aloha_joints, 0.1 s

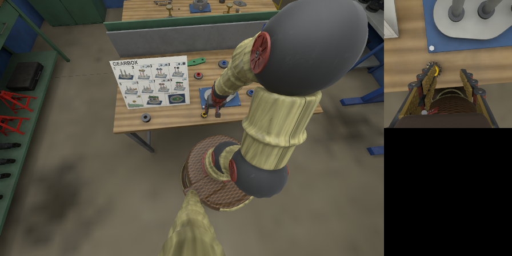R joints 25 -16 39 132 0 14 -1, 327 -140 80, 16 -8 -98, -42 -91 0, 51. Torso joints 196. Camera 23 164 841, 32 -17 -93, -47 -88 0
[0.443, -0.273, 0.678, 2.304, 0.006, 0.249, -0.020, 0.38, 0.196]

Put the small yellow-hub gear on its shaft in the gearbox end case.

[0.437, -0.276, 0.673, 2.306, 0.004, 0.257, -0.016, 0.38, 0.196]
